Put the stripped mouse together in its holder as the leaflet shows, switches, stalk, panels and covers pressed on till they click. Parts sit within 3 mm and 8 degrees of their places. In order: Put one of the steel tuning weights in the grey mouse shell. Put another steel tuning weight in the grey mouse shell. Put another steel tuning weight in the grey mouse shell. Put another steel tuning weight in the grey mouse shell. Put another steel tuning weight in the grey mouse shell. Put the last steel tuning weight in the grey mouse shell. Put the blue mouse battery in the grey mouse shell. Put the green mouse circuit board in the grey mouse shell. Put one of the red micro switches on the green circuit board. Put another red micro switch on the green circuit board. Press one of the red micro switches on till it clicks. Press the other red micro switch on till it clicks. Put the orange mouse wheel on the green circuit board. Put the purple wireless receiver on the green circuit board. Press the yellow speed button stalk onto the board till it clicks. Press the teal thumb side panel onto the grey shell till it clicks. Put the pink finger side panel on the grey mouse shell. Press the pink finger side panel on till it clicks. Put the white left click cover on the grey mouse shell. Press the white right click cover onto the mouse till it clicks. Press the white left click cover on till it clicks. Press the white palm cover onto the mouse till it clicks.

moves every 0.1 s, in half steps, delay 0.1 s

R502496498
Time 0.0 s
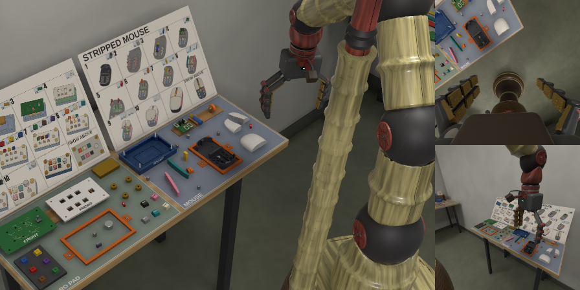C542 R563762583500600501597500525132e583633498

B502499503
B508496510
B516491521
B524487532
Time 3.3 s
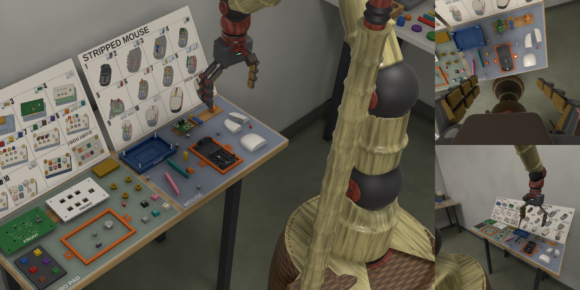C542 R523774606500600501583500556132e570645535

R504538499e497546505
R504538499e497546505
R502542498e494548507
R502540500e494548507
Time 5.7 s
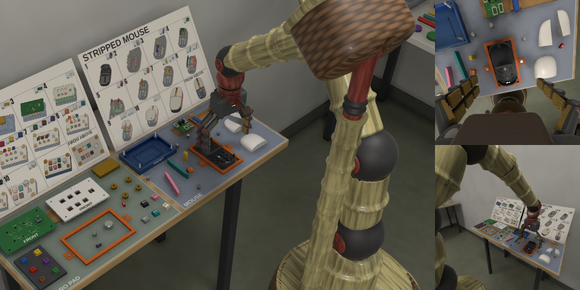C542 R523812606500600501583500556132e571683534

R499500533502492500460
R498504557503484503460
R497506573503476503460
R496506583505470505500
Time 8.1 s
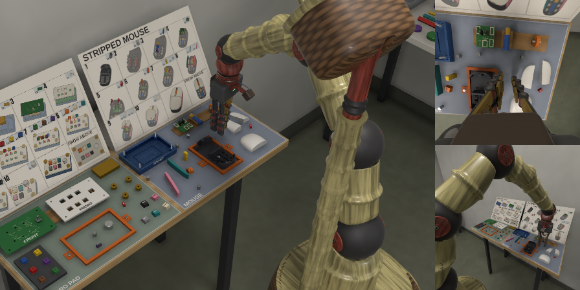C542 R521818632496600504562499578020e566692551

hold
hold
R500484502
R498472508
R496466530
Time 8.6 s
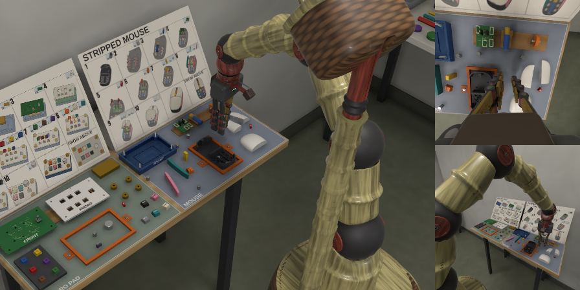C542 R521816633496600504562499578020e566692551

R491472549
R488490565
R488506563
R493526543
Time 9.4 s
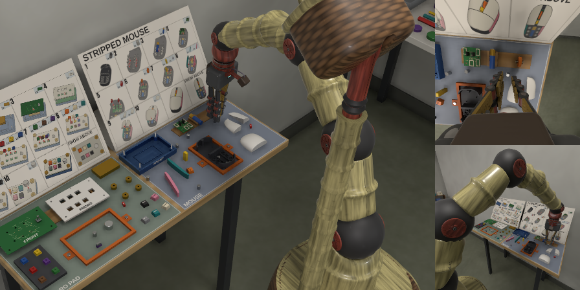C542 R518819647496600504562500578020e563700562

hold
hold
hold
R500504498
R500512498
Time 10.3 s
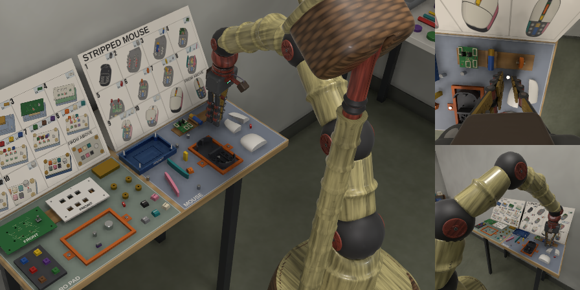C542 R518823647496600504562499578020e562701563

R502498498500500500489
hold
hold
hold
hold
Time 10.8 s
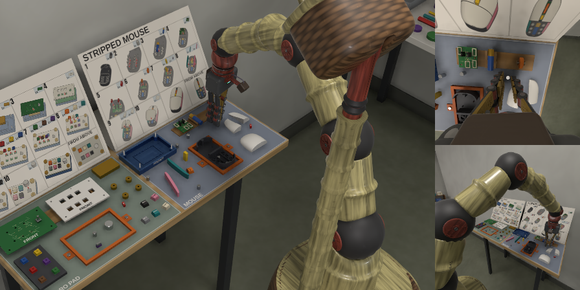C542 R518823647496600504562499578010e562701563

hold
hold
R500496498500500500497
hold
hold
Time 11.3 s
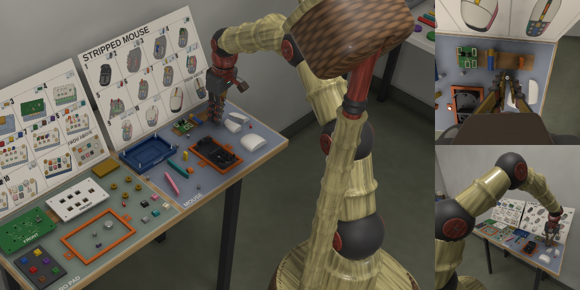C542 R518823647496600504562499578009e562701563

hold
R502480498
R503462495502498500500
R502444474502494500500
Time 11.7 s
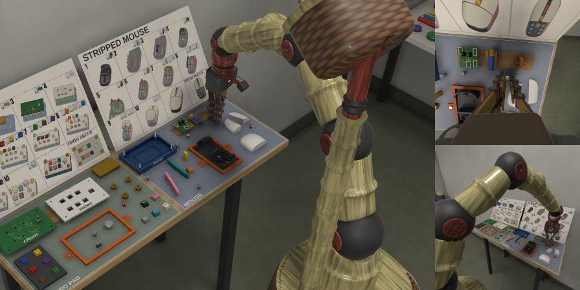C542 R518820647496600504562499579009e563700561

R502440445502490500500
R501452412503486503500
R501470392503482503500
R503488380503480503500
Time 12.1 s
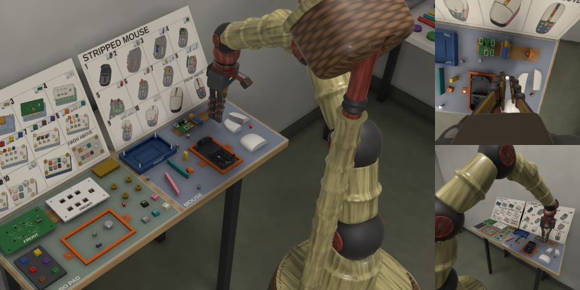C542 R518811632494600507554498584009e567690548

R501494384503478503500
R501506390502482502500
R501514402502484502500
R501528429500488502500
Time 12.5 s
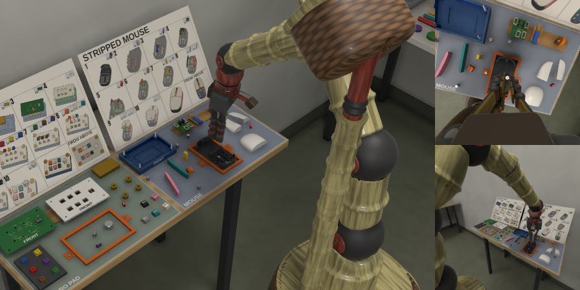C542 R518812610491599509543496590009e571683533

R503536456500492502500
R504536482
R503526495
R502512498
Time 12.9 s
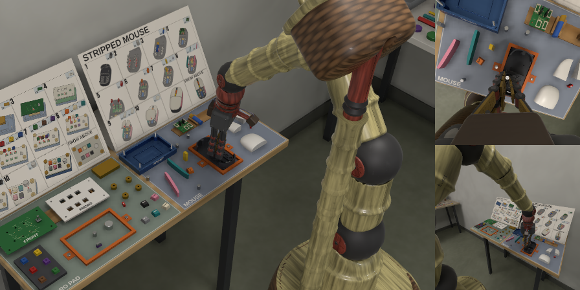C542 R518819604490599509540496592009e571684532

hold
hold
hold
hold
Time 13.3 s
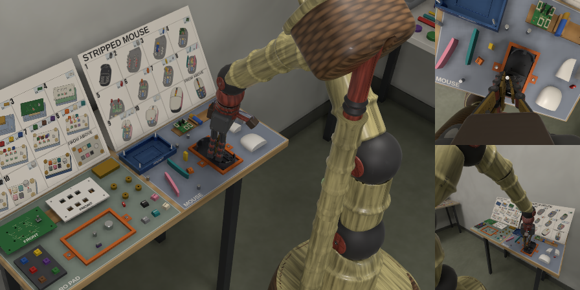C542 R518820604490599508540496592009e571684532

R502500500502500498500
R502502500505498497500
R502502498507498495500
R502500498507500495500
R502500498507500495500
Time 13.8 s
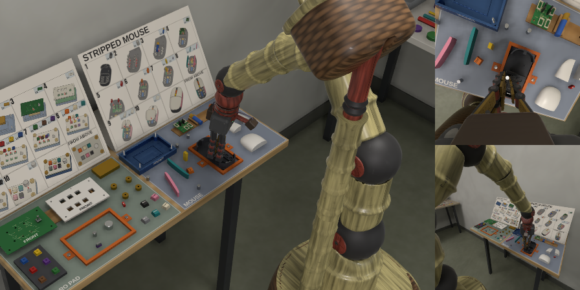C542 R518821604493599512539492592009e570684531

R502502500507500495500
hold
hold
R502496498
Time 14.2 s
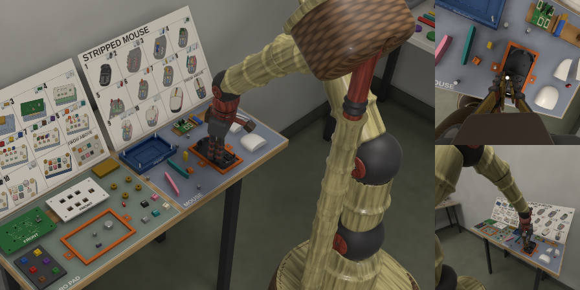C542 R518822604495599515539488591009e569684531

hold
hold
R502498498500500500503
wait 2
R502496500
hold
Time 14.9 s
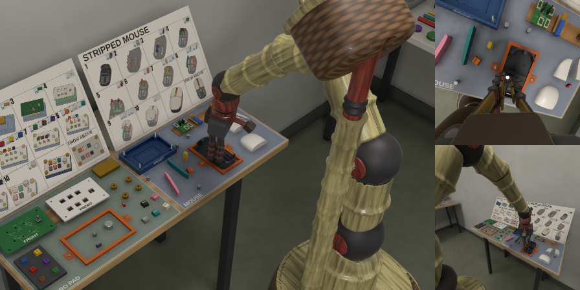C542 R518822604495599515539488591012e569684531

hold
hold
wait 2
R502482498
R500466502500500500508
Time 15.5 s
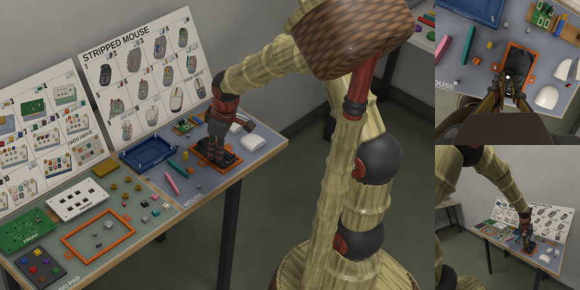C542 R518821604495599515539488591012e570684530

R483452521496500499500
R466456544493498496500
R446470568489498496500
R436488580485498495500
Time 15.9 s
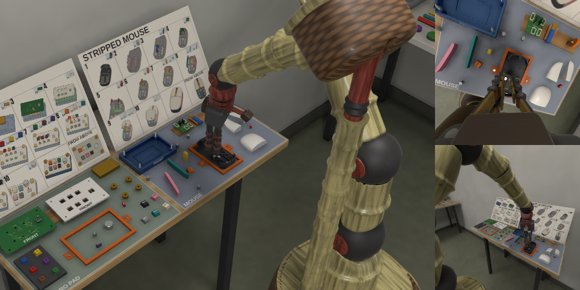C542 R513813609497599512538490592013e566685535

R436502580485500495500
R444510572489498494500
R458520552493498496500
R472528533496500499500
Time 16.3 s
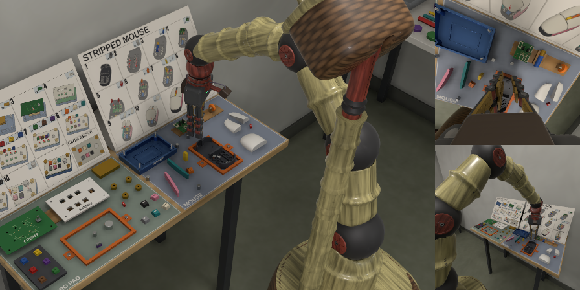C542 R501814625501600502537497593020e554696551

R490530516498500500500
R499522506
R502510500
hold
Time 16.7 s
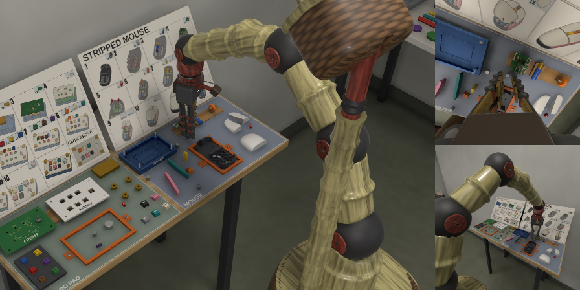C542 R498820628502600500537499593020e552699554

hold
R502502498
R502508498500500502500
R502510498
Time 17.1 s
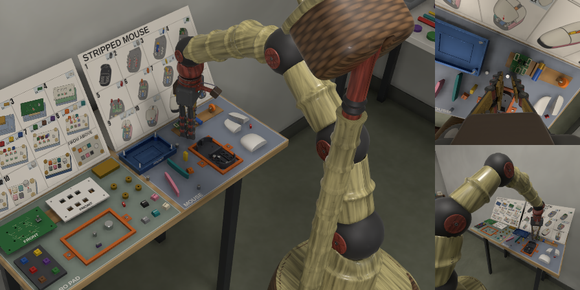C542 R498821628502600501537499593020e552700554

R504508501
hold
hold
R502496498
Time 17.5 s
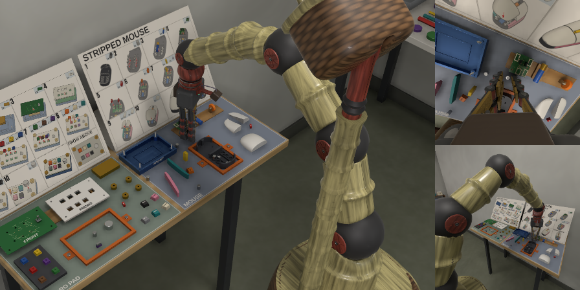C542 R498823628501600500537499593020e552700555

R502496498500500500488
hold
hold
hold
hold
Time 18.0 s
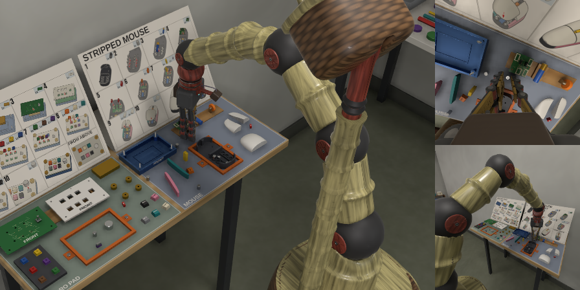C542 R498823628501600500537499593010e551700555

hold
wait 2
R502480498
R505462497
R521444488502494502500
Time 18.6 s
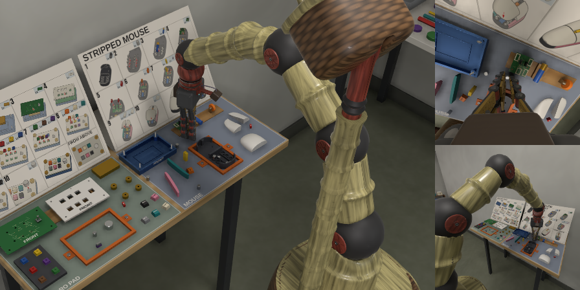C542 R498821628501600500537499593009e552699554

R545444473502488502497
R573454456503480503505
R590474444503476503500
R594494443503474505500
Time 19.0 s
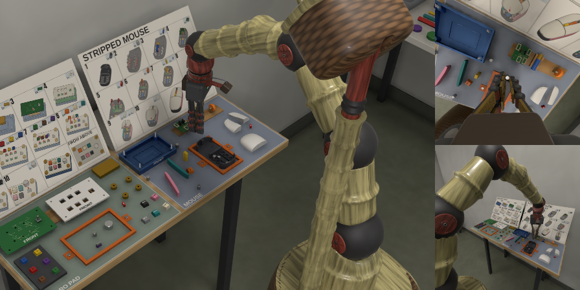C542 R508812622499600503527497596009e563689543

R585506449503478505500
R564520461502482502500
R545530473500488500500
R523530489
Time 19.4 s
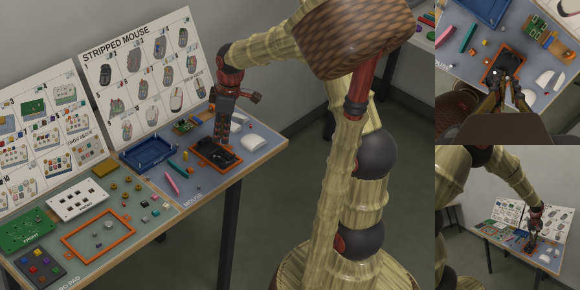C542 R523814612495600505513496599009e571685536

R509524496
R502512498
hold
R502496498
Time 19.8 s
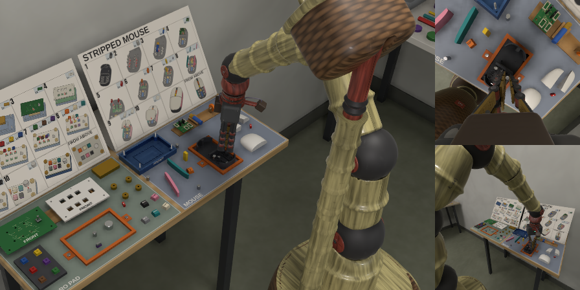C542 R525819611496600504512496599009e571686537

hold
hold
R502500500500498502500
R502502500499496506500
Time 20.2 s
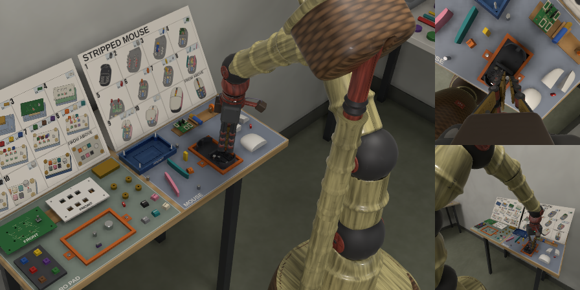C542 R525819611496600505511496599009e571686537

R504504501498496508500
R504504501499496506500
R502504500499496504500
R502504498
